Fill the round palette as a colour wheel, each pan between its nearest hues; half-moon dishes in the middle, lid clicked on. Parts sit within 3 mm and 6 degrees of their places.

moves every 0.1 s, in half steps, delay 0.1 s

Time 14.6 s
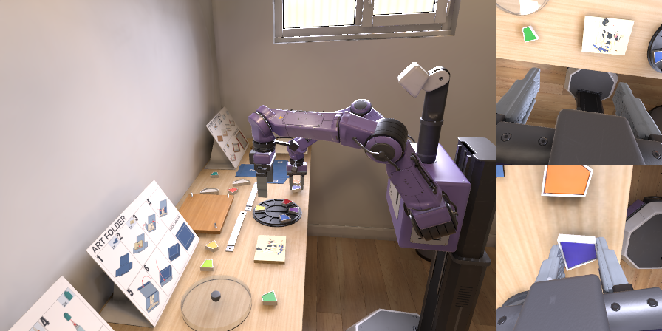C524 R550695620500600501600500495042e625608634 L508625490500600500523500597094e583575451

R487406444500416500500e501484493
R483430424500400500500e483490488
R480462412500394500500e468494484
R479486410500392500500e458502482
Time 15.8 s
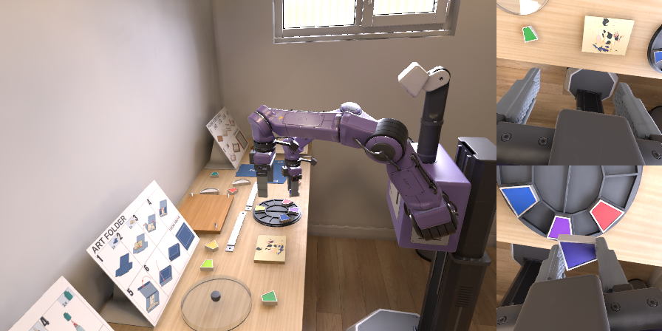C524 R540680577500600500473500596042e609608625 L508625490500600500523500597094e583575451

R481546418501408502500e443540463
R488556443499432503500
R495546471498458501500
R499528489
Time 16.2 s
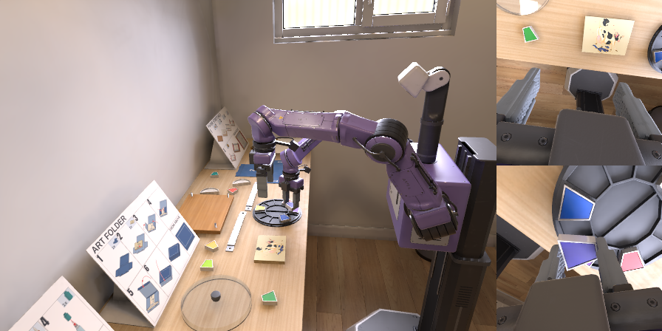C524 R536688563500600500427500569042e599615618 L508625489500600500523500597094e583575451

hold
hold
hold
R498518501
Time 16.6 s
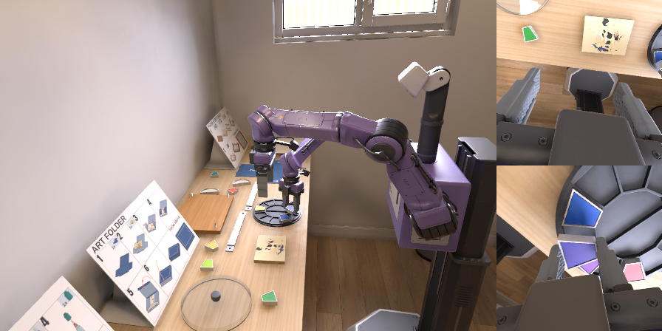C524 R536690563500600500424500565042e597617618 L508625489500600500523500597094e583575451

R499538503
R499544503
R500536500
R500520500
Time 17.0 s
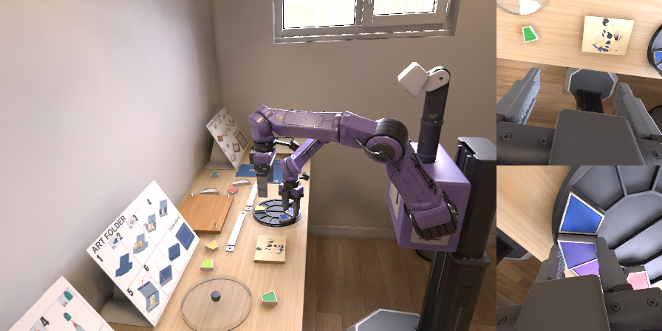C524 R536696563500600500424500565042e597619617 L508625490500600500523500597094e583575451

hold
hold
hold
R500502500501500502518
hold
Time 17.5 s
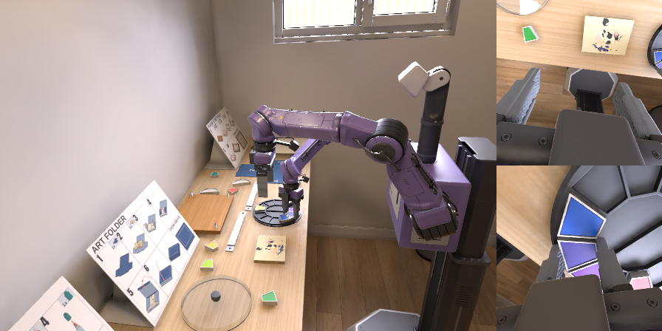C524 R536698563500600500424500565042e596620617 L508625489500600500523500597094e583575451

R500500500
hold
R500494500
R501472502e504494503
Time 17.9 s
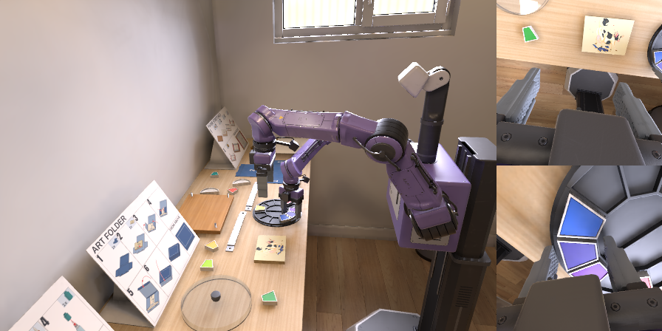C524 R536698563499600500424499565060e596620617 L508625489500600500523500597094e583575451

R502444508e512482507
R507416532500498500500e531470523
R512406563499496498500e549466537
R521426601499494498500e566478555
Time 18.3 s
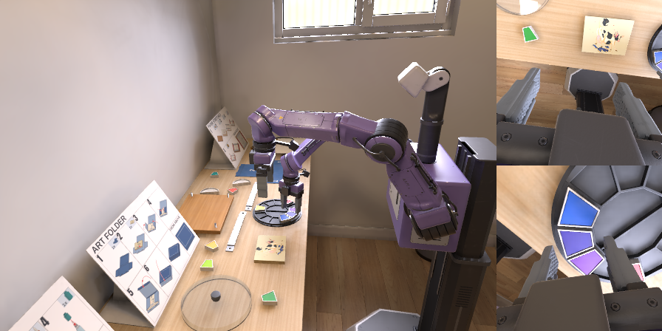C524 R537687566499600500423499564060e601615621 L508625489500600500523500597094e583575451

R526458629500492500500e576502566
R528484646502490499500e581518568
R530496650502490499500e580526561
R530500650501490497500e579530553
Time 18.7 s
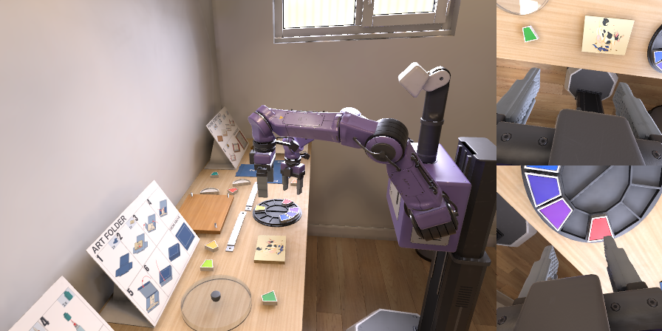C524 R541679586499600499421499561060e612616630 L509625489500600500523500597094e583575451

R530502650502490499500
R530504652502490499500
R530506652502490499500
R530518645502490499500
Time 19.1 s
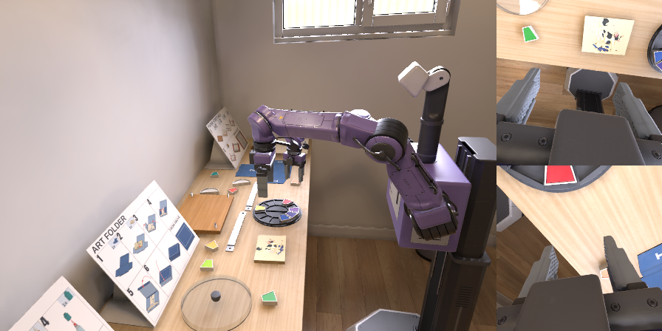C524 R546679613499600500417500556060e626621639 L508625489500600500523500597094e583575451

R526532634e542534518
R521544599502494499500
R514548562
R506536526
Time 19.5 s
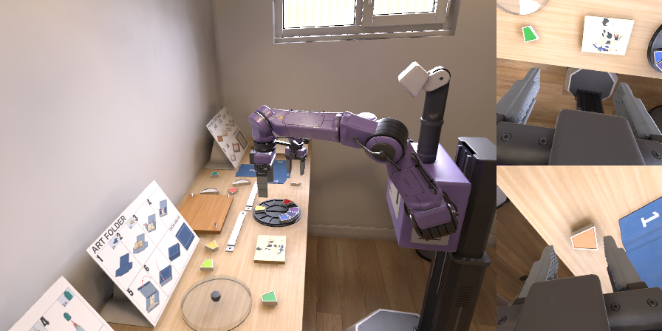C524 R551684637500600499414500552060e635626643 L509625490500600500523500597094e583575451

hold
R500504500
hold
hold
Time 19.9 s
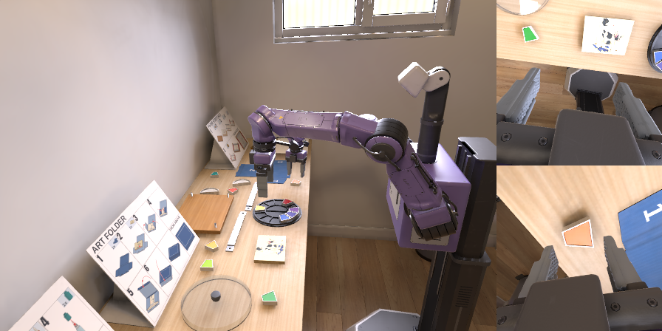C524 R551689640500600500414500551060e635628643 L508625489500600500523500597094e583575451

R501524497
R501548497
R503558496
R501550497
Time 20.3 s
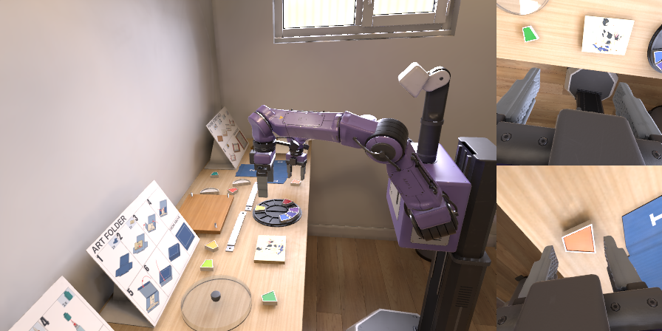C524 R552694640500600500414500551060e635629643 L509625489500600500523500597094e583575451

R500530500
R500514500
R500502500
hold
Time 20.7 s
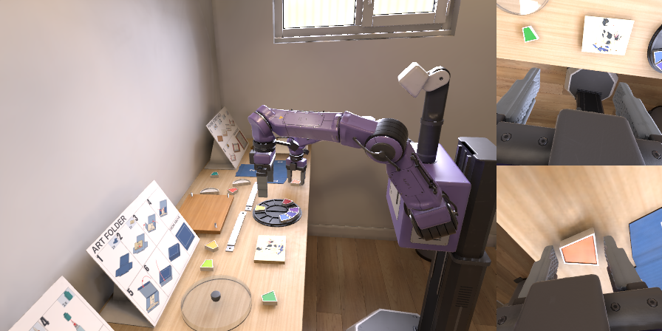C524 R552699640500600500414500551060e634630643 L508625490500600500523500597094e583575451

hold
R500500500500500500460
R500500500500500500460
R500500500500500500460
R500500500500500500490
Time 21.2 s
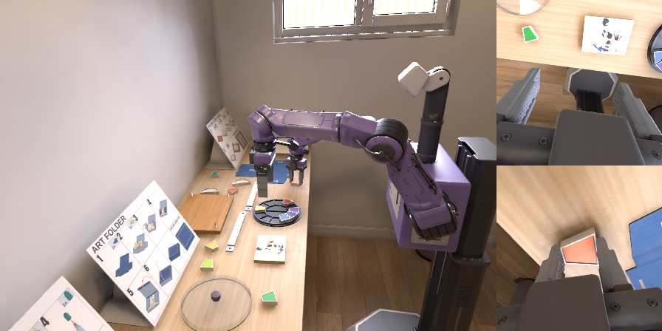C524 R552699640500600500414500551042e634630643 L508625490500600500523500597094e583575451

R500496500500500500490
R500474500500502500490
R497444495
R485412478500512500500
R470396457500522500500
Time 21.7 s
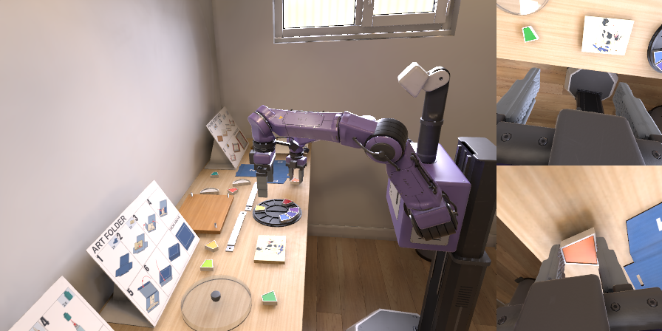C524 R551695640500600500414500551042e635629643 L508625490500600500523500597094e583575451

R445414427499532498500e445464478
R427448404499538498500
R415480388499544498500
R413494382500548500500
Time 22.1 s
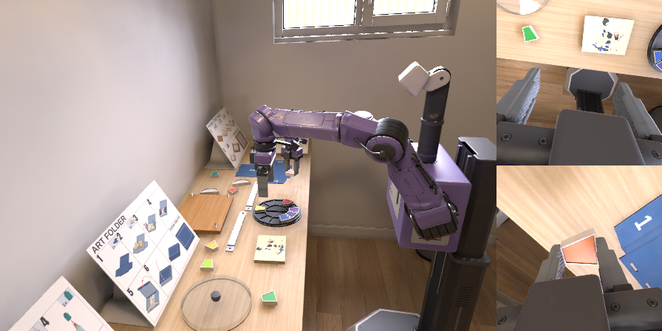C524 R543680629500600500425500566042e626622639 L509625489500600500523500597094e583575451

R412500380499548503500e403476436
R414506381499546503500e404486429
R418526389499542503500e407502425
R426544400501538502500
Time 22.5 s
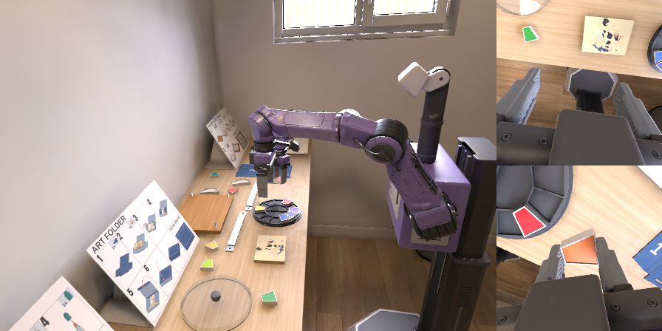C524 R525680604500600500451500587042e603617624 L509625489500600500523500597094e583575451

R447558430501528502500
R470556461499518503500
R489538485
hold
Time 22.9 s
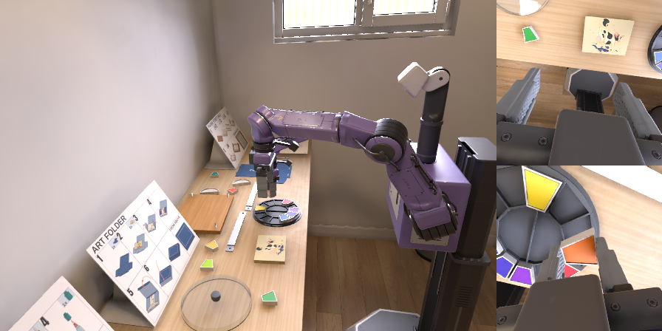C524 R516688592500600501465500594042e595620616 L508625489500600500523500597094e583575451

hold
hold
hold
R501520502
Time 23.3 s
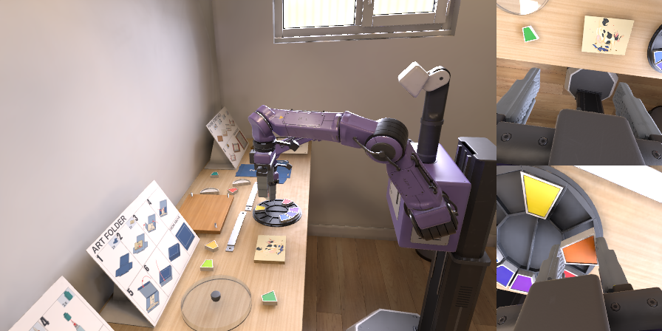C524 R516690592499600500466500594042e595620616 L508625490500600500523500597094e583575451

R502536504501500497500
R502544504
R499534503500500500500
R500520500
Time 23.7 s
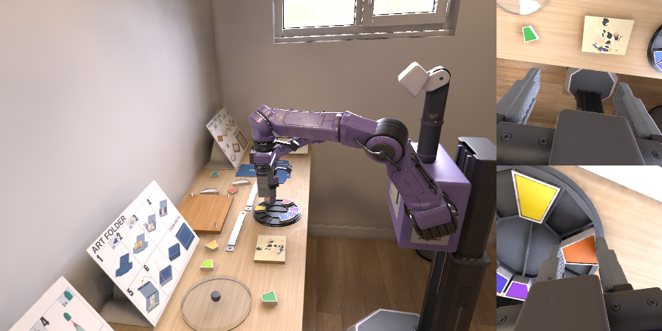C524 R516696592501600500466500594042e594623616 L508625490500600500523500597094e583575451

hold
hold
R500502500
hold
R500502500500500500518 L499504498500502500465
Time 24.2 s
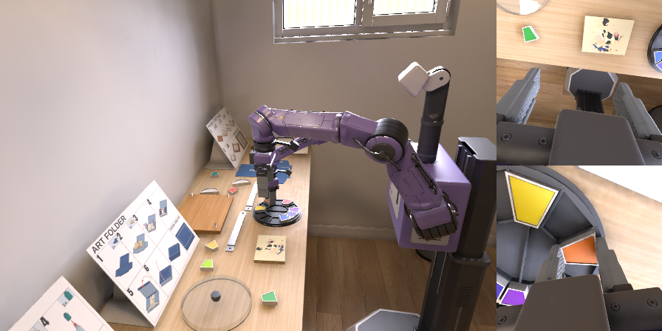C524 R516698592500600500466500594042e594623616 L509625489500600500523500597094e583575451

L499520485500508500500
R500496500 L499542465500516500500
R500466500e504490503 L497570442500530500500
R499434498e508478503 L496592422500544500500
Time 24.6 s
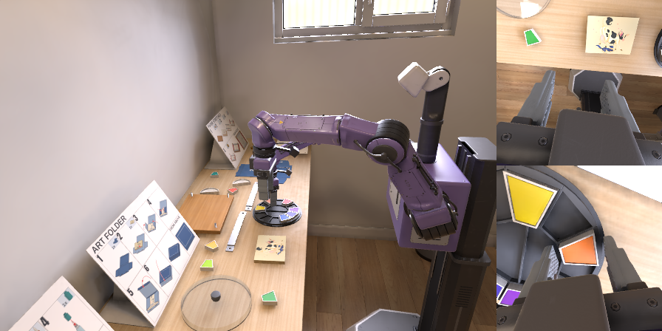C524 R516698593500600500466500594060e594623616 L508630486500600500530500595059e583575449

R499416498e509468500 L496606413500558500500
R502418499e508466498 L497610410500566500500
R500446500 L498610412500572500500
R500476500 L496610413500576500500
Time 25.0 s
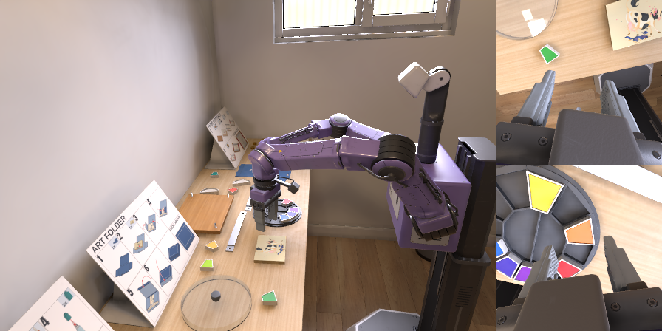C524 R516683592500600500466500594060e596618616 L507649470500600500562500578059e581580434

L496612418500574500500e483564413
R500500500 L495616420500572500500
L499620432500564500500
L498618445501554502500
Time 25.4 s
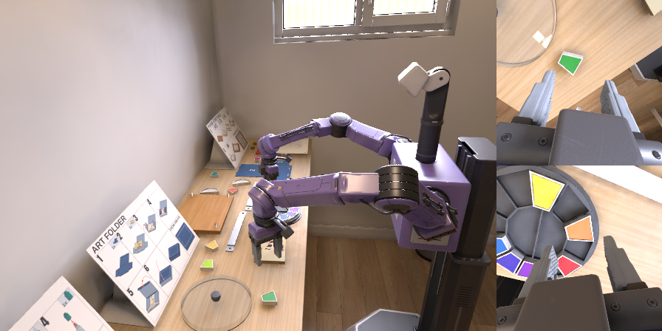C524 R516682592500600500466500594060e596617616 L507671455501600500591499542059e578591418

L499598465501540502500
L500572482498526501500
L501540493498512501500
hold
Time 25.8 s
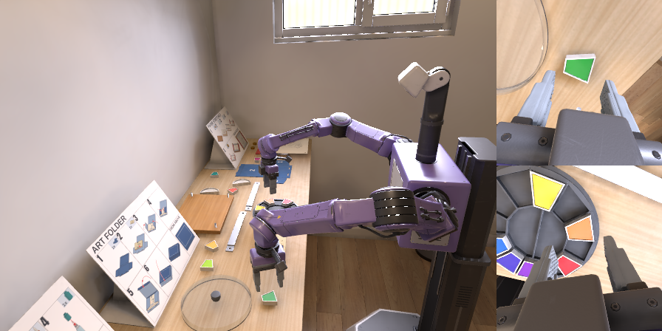C524 R516682592500600500466500594060e596617616 L507688449500600500598499519059e575600412

L500502500
hold
hold
L497524504
L495548504500502500500e483522501
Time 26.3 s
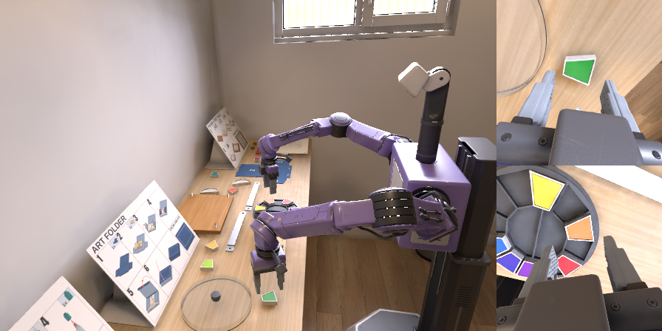C524 R516682592500600500466500594060e596617616 L507689449500600500598500518059e574601412

L497558504
L496550502
L500530500
L500512500
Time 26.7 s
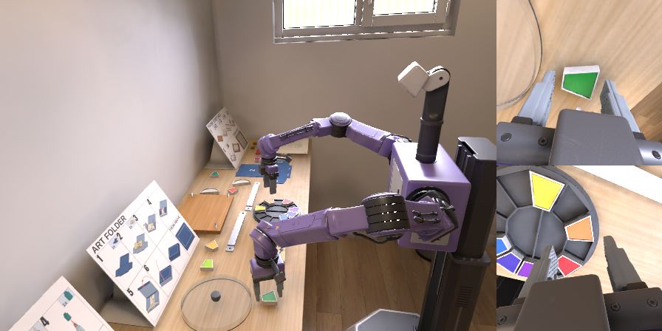C524 R516682592500600500466500594060e596617616 L506698449500600500598500517059e571605412

hold
hold
hold
L500500500500500500460
L500500500500500500460
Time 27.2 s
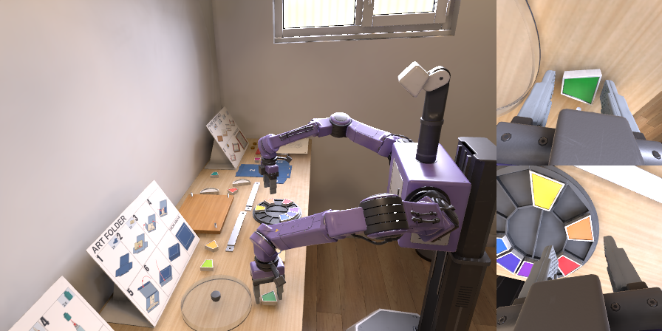C524 R516682592500600500466500594060e596617616 L506699449500600500599500517059e570605413

L500500500500500500460
L500500500500500500490
L503486501500500500490
L504460505500500500490
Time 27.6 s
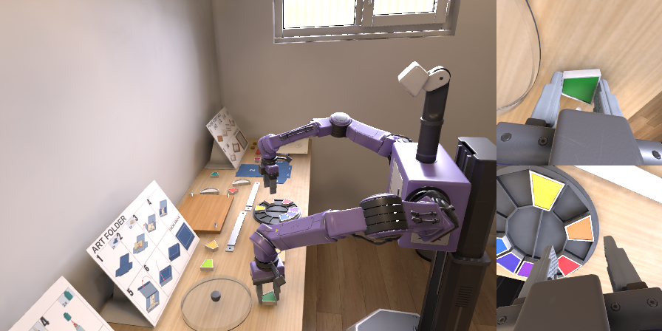C524 R516682592500600500466500594060e596617616 L506699449500600500599500517041e570605413

L512428516
L528404535
L539406548e534456501
L542432551
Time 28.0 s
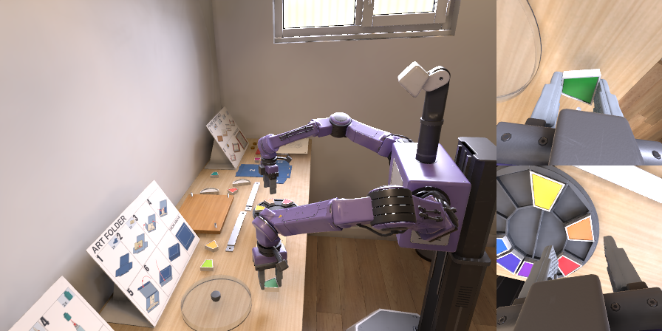C524 R516682592500600500466500594060e596617616 L509686453499600500598500517041e574600412

L532464538
L517486521
hold
hold
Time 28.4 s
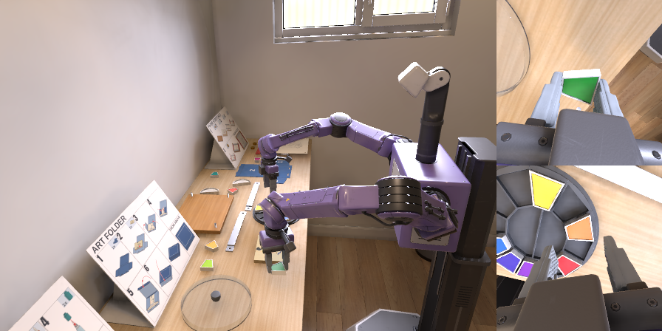C524 R516682592500600500466500594060e596617616 L514679459500600500598500517041e578595413

hold
B500500497
B500500488
B500500475
R502500504 L502498504 B500500461
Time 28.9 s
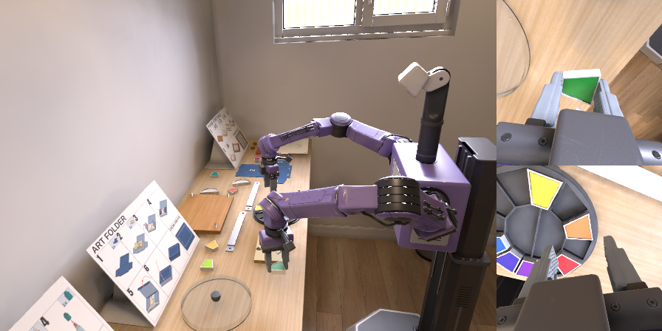C524 R517682594500600500467500594060e597617617 L513679461500600500599500516041e577595414

B500500450
R503500505 L501498506 B500500440
R502500504500502500500 B500500433
B500500427
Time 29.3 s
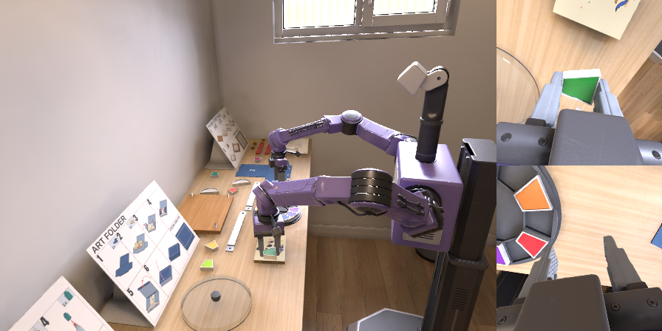C524 R530682613500600500481500598060e613617624 L508679481500600500600500502041e564595426

B500500424
B500500423
B500500425
B500500429
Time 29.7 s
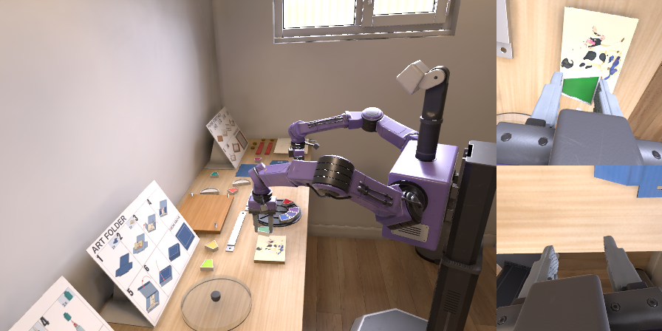C524 R557682638500600500504500600060e640617630 L506679515500600500598500480041e548595449

B500500434
B500500442
B500500453
L499500498 B500500465
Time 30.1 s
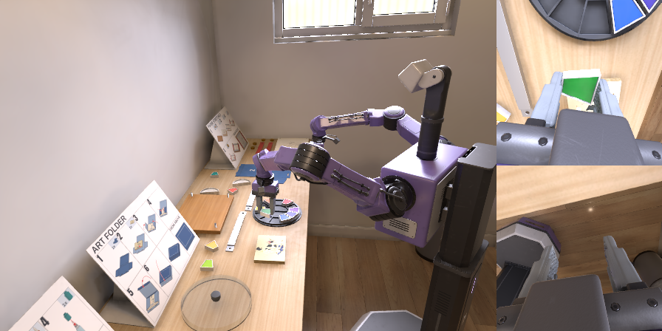C524 R587682656500600500525500597060e668617630 L511679547500600500591500459041e537595475

L498500496 B500500477
R496498497 L498500496502500499500 B500500490
R496500497500498500500 L498500496 B505500498
R496500497 B514500501
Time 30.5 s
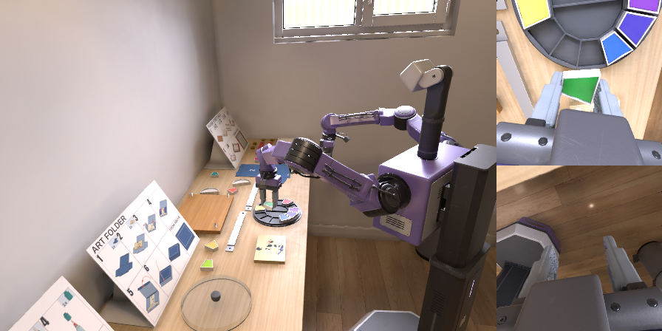C524 R596682659500600500531500595060e673617630 L513679555500600500589500454041e535595480

B525500501
B536500501
B545500500
B553500500
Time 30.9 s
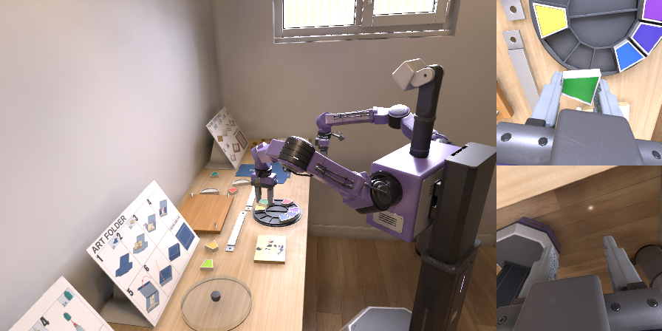C524 R587682668500600500530500595060e663617641 L505679563500600501589500454041e526595490

B559500500
L500500500 B564500500
B567500500
B568500500
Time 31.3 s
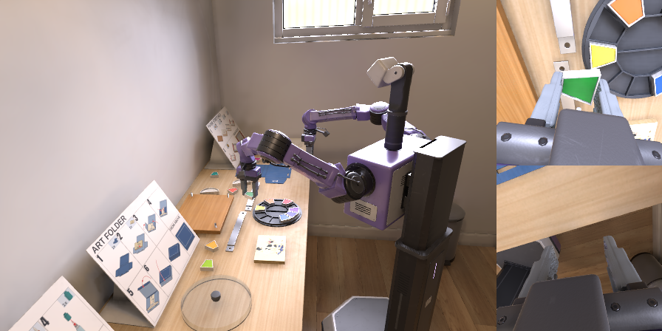C524 R573682685500600500530500595060e651617656 L491679581500600501589500454041e514595505

B567500500
B565500500
B560500500
B554500500
